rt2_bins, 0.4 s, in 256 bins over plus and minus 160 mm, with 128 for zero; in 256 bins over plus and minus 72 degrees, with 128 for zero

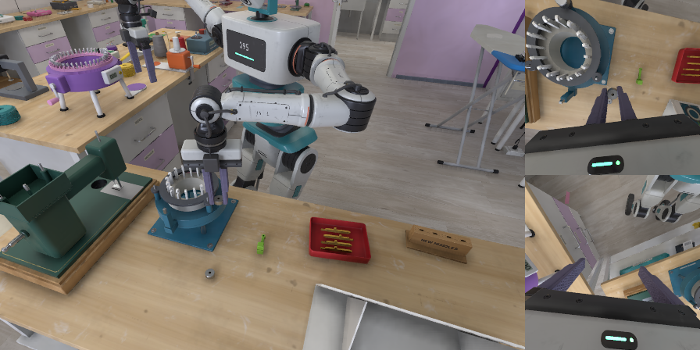R 375 -332 303, 0 0 -100, 0 100 0, 128. L 489 313 187, 0 0 -100, -77 63 0, 22. Base. Camera 744 759 685, -52 -57 -64, -75 66 2

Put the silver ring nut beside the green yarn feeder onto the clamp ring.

0 128 128 128 128 128 128 0 131 103 143 128 128 204 255 128 128 128
